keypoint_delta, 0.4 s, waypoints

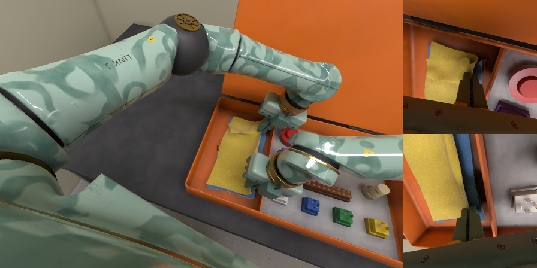R 126 472 150, -25 96 10, 91 27 -33, 2. L 187 473 324, -26 96 9, 90 28 -33, 2. Base. Head 29 57. Camera 514, 0 84 54, 100 0 0

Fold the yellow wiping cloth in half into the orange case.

R498499501507503496499500499 L499501501499500501507503498 B500499500 E500500
